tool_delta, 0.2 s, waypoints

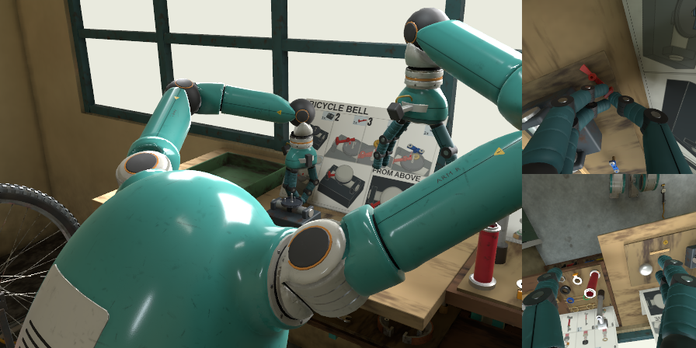R 262 321 851, 0 100 0, -68 0 74, 126, tips 0 -75 146, 12 74 147, -12 74 147. L 92 557 1283, 0 100 0, 88 0 48, 0, tips 0 8 145, 12 -8 146, -12 -5 145. Base. Camera 603, -1 35 94, 100 3 0

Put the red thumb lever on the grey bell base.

R500500500 L497491489500500532500t500497499i500503498m500500500 B500500500
